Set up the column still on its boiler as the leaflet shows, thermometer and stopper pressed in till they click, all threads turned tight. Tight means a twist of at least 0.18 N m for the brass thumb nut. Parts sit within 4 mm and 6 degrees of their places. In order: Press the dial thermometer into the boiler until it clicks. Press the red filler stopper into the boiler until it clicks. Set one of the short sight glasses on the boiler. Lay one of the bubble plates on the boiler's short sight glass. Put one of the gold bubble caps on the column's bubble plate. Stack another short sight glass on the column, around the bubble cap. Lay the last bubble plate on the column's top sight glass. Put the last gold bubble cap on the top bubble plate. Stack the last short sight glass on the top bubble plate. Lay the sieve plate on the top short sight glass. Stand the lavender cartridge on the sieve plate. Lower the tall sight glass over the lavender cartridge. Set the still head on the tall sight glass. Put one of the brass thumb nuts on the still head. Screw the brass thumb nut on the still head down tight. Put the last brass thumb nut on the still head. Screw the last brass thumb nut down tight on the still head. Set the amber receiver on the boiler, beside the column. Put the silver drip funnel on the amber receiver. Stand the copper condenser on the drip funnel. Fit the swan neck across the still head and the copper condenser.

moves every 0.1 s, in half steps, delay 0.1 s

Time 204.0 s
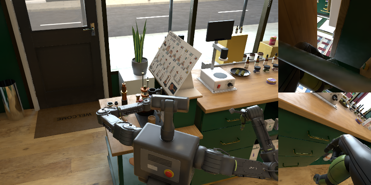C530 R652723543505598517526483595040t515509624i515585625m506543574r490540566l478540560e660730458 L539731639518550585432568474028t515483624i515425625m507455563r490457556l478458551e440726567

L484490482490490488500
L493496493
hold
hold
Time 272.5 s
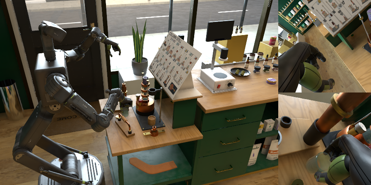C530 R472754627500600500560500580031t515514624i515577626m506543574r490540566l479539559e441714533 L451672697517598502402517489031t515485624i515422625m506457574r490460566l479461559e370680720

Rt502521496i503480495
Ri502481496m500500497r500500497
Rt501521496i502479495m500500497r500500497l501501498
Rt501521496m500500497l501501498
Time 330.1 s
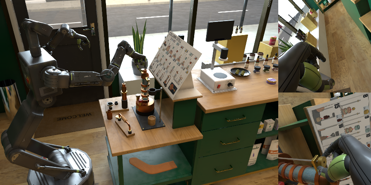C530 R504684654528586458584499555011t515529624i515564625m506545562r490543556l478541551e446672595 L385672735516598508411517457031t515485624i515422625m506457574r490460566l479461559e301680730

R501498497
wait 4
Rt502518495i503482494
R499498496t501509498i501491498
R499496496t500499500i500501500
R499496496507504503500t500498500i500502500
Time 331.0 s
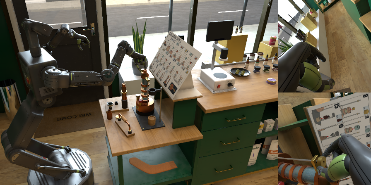C530 R504684654528586458584500555012t515528624i516565625m506545562r490543556l478541551e446671595 L385672735516598507411517457031t515485624i515422625m506457574r490460566l479461559e301680730

R499496496512510507500t500496500i500504500
R501496494515516509500t500494500i500506500m500499503r500498502l500499501
R502496496518518510500i500506500m500499506r500499504l500499503
R502496496520518509500t500497500i500503500r500497505l501497504
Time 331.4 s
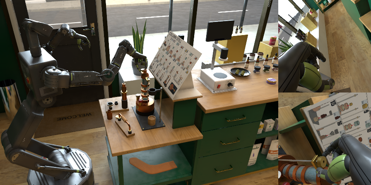C530 R504684654518592465589500546020t515522624i516571625m506544565r490541558l478541552e446671596 L385672735516598507411517457031t515485624i515422625m506457574r490460566l479461559e300680730

R501496494518516510500m500500506r500499506l501499506
R498498494515514509500m500500506r500500504l500500504
R499498496513512506500i499500500m500500505r500500504l500500503
Rm500500503l500500502
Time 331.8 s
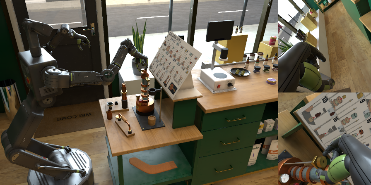C530 R504684654510596475593500536022t515521624i515572625m506544573r490541564l478539558e445671596 L385672735516598507411517457031t515485624i515422625m506457574r490460566l479461559e300680730

Rr500500502
Rm500500501l501500501
Rr500500501
R497498499
R488496510
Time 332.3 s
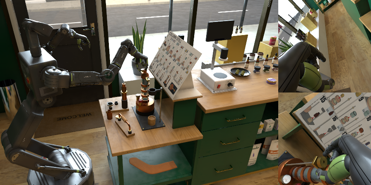C530 R504684654509597476593500536022t515521624i515573625m506543574r490540566l479539559e445671596 L385672735516598507411517457031t515485624i515422625m506457574r490460566l479461559e300680730

R477496520
R473498510
R478500493
R495498474
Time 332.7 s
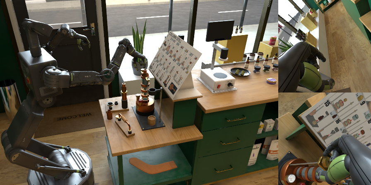C530 R499684656510596475593500536022t515521624i515573625m506543574r490540566l479539559e445672597 L385672735516598507411517457031t515485624i515422625m506457574r490460566l479461559e300680730

R509498466
R509500458
R505500456i499494499
R509498466i500490499
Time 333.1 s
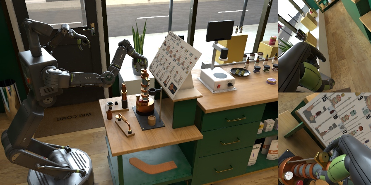C530 R501684650510597476593500536025t515521624i514580626m506544574r490540566l479539559e446675592 L385672735516599507411517457031t515485624i515422625m506457574r490460566l479461559e301680730

R517498482i501489499
R536498508
R549498523i500500501
R528498532i500502500
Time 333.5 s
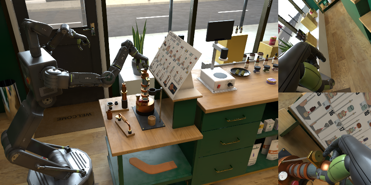C530 R508684650509597475593500535020t515521624i515570625m506544574r490540566l479539559e446670594 L385672735516598508411517457031t515485624i515422625m506457574r490460566l479461559e301680730

R500498533502500499500
R491496534i500501500
R495496537t506505500
R489496531t508509500
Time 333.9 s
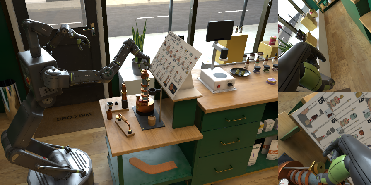C530 R508684657509597476593501536032t510511624i515572625m506544574r490540566l479539559e444667601 L385671734516598508411517457031t515485624i515422625m506457574r490460566l479461559e301680730

R479496516t508514500
R463498491t504512499
R452500467t500502500
R470498457t498498500
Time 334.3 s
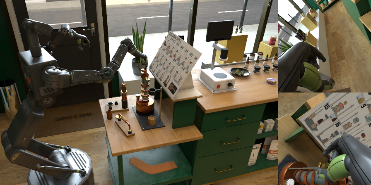C530 R501684657510597476593499536018t518525624i515572626m506544574r490540566l479539559e444672598 L385672735516599507411517457031t515485624i515422625m506457574r490460566l479461559e301680730

R495498460
R505498461t498498500e510504472
R504500459i499494499e511504469
R509500466i499490499
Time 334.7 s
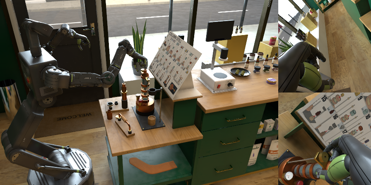C530 R501684651510597476593499536025t515522624i515580626m506544574r490540566l479539559e446674593 L385672735516599507411517457031t515485624i515422625m506457574r490460566l479461559e300680730

R519498481i500489499
R537496505i501492499
R549498523i500499500
R528500532i500502500
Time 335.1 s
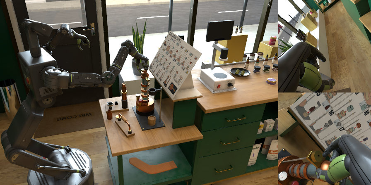C530 R508684650509597476593500535019t515522624i515569625m506544574r490540566l479539559e446670594 L385672734516598508411517457031t515485624i515422625m506457574r490460566l479461559e301680730

R500498533i500503500
R491496534i500502500
R493496538t506505500
R489496531t508509500
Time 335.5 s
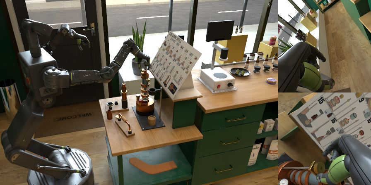C530 R508684656509597476593501535032t509511625i515572625m506544574r490540566l479539559e444667600 L385671734516598508411517457031t515485624i515422625m506457574r490460566l479461559e301680730

R479496519t509514499
R461498492t506513499
R450500468t500503499
R470498457t498498500
